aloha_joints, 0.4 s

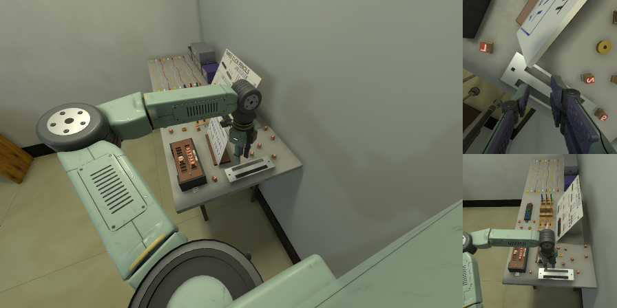R joints -27 106 87 117 75 86 -122, 589 -231 871, 0 1 -100, 53 -85 -1, 30. Torso joints 618. Base. Camera 228 -32 1345, 61 -27 -75, -41 -91 0
[-0.473, 1.845, 1.520, 2.035, 1.304, 1.501, -2.123, 0.25, 0.618, 0.000, 0.000, 0.000]

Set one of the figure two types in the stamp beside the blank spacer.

[-0.258, 1.802, 1.617, 1.789, 1.354, 1.478, -2.236, 0.25, 0.619, 0.000, 0.000, 0.000]
